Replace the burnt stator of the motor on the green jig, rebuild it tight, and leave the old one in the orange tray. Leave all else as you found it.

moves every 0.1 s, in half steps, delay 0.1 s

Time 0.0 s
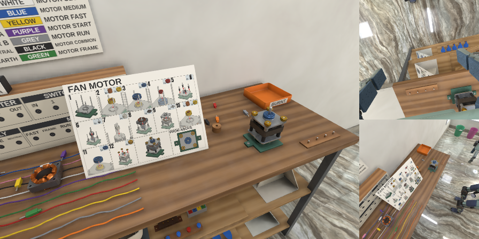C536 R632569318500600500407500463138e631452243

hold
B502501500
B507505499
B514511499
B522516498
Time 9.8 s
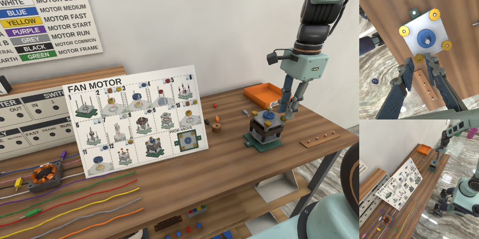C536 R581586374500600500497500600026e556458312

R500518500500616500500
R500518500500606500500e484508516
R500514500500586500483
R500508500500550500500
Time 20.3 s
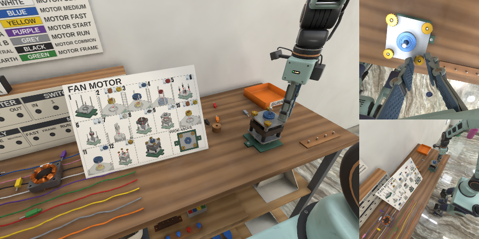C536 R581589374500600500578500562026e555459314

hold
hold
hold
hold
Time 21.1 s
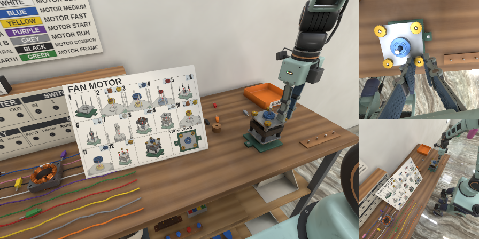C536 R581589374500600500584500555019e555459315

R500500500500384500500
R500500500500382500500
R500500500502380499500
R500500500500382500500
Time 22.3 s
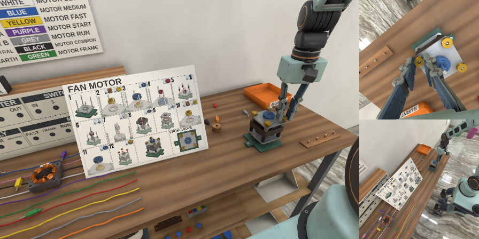C536 R581589374500600500401500488019e568458311

R500500500500382500500
R500500500500382500500
R500500500500380500500
R500500500500386500500
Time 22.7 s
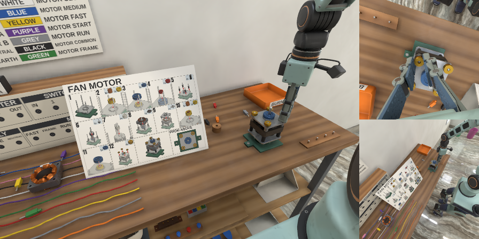C536 R581589374500600500447500415019e574459310

R500500500500394500500
R500500500500414500515
R500500500500452500507
R499500498500482500500
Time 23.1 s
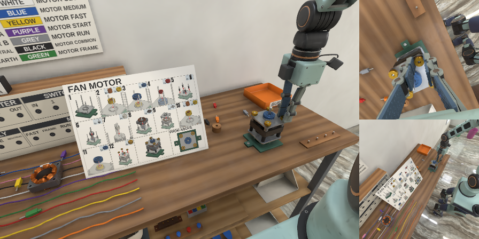C536 R581589374500600500517500401028e579460309

hold
R500498500500510500500
R500494500500552500500
R500488500500594500500
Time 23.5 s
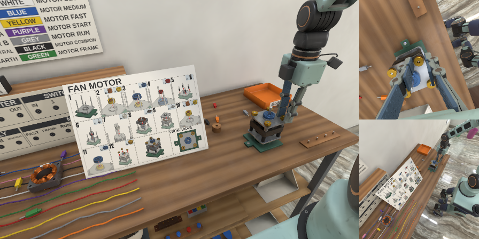C536 R581589373500600500502500400026e578459309

R500484500500614500500
R501486502500618500500
R500490500500620500500
R500494500500618500500
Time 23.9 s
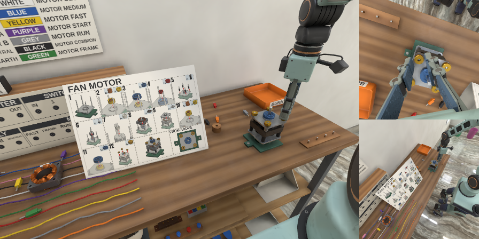C536 R581586374500600500431500427026e573458308

R500496500500618500500e486498500
R500498500500618500500
R500500500500618500500
R498500501500620500500
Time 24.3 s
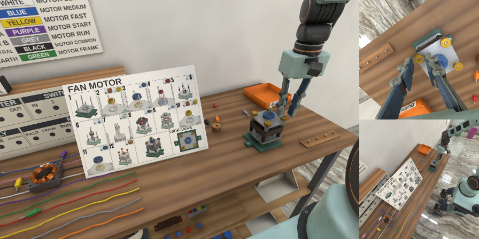C536 R581585373500600500400500507026e569457308

R500500500500620500500
R500500500500620500500
R500500500500618500500
R500500500500620500500
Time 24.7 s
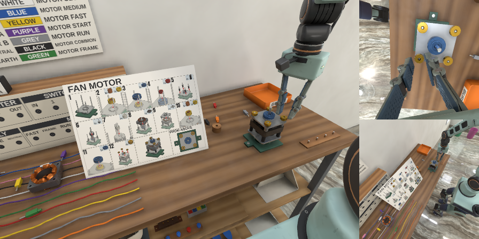C536 R581585374500600500444500583026e564457309

R500502500500618500500
R500506500500618500500
R500510500500620500500
R500514500500616500500
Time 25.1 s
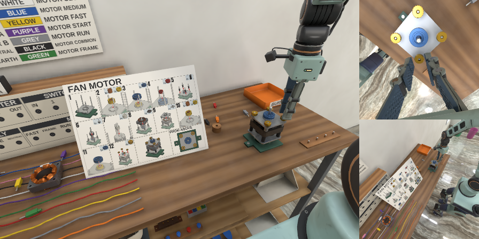C536 R581586374500600500530500595026e560458311

R500516500500604500500e489506512
R500514500500584500483
R500508500502550499500
R500502500502518499500
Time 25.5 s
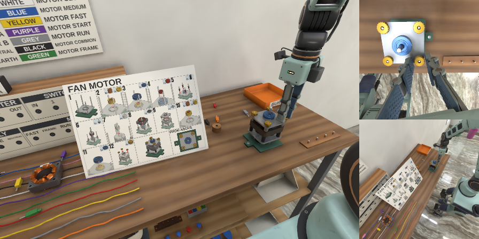C536 R581589374500600500585500553024e557459314

hold
hold
hold
R500498500500490500500
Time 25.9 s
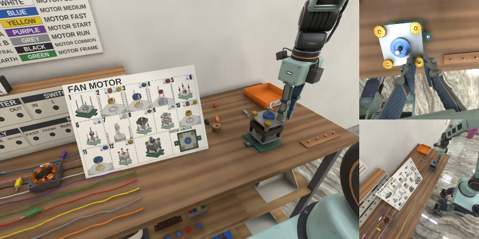C536 R581589374500600501587499550018e556459314

R500498500500450500500
R500498500500406500500
R500498500500386500500
R500498500500380500500
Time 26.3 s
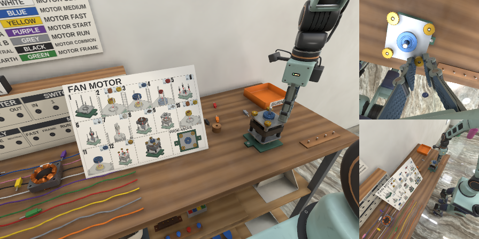C536 R581589374500600501554499584017e558459313

R500498500500380500500
R500498500500380500500
R500498500499380498500
R500498500499382498500
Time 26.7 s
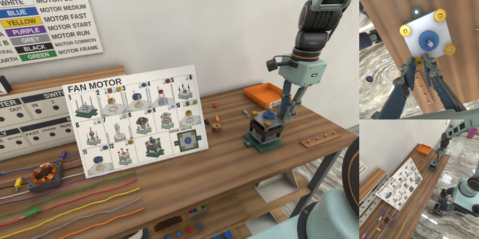C536 R581589374500600500467499594017e563458312

R500498500500382500500
R500500500500382500500e527500494
R500500500500378500500
R500500500500380500500
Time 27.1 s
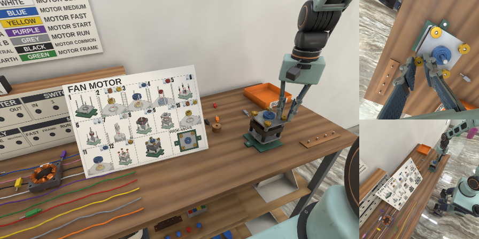C536 R581589374500600500406500534017e568458311

R500500500500380500500
R500500500500380500500
R500500500500380500500
R500500500500382500500
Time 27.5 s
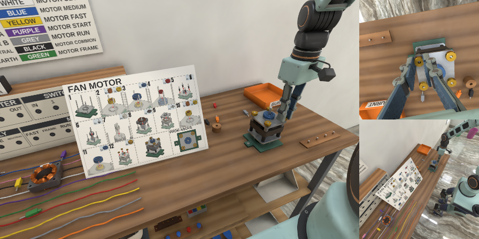C536 R581589374500600500416500447017e573459310

R500500500500382500500
R500500500500382500500e530504492
R499500498500398500500
R499500498500414500514
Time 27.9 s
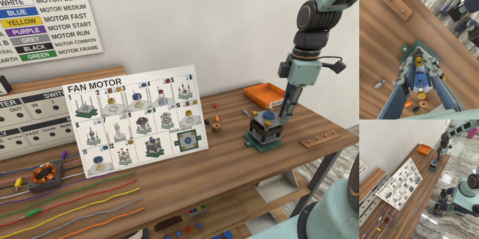C536 R581589374500600500496500400017e580460309

R499500498500450500508
hold
hold
hold
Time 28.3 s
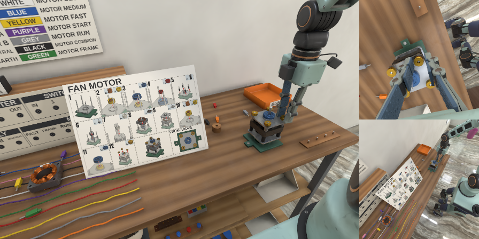C536 R581589373500600500518500402026e581460308

hold
R501494502500550500500
R501488502502600499500
R500484500502618499500
R499484498500618500500
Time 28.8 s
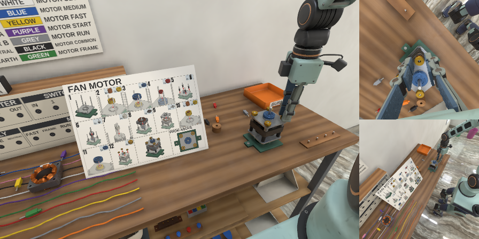C536 R581588374500600501470501405026e578459308

R500488500500618500500
R501494502500620500500
R501498502500620500500
R500500500501620502500
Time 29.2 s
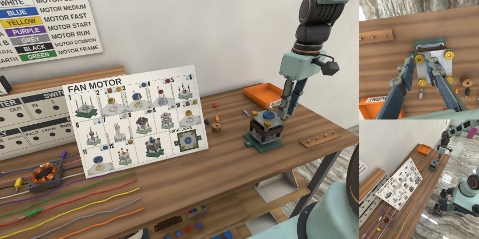C536 R581586374501600500407501464026e572458308

R498500501501618502500e488498503
R500500500500618500500
R502500499500618500500
R500500500500618500500
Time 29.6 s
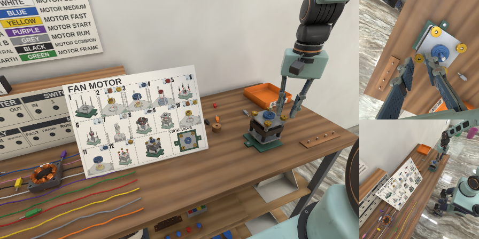C536 R581586374500600500414500551026e568457309

R500500500500618500500
R498500501501620502500
R498502501501620502500
R500504500500620500500
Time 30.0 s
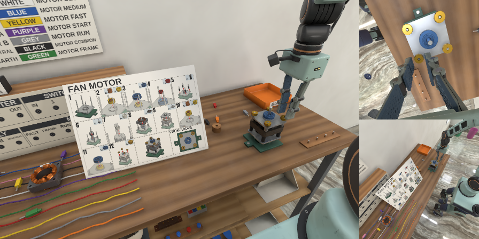C536 R581586374500600501497499600026e563457310

R500510500500618500500
R500514500500618500500
R500514500500606500500e489506512
R500512500500586500483
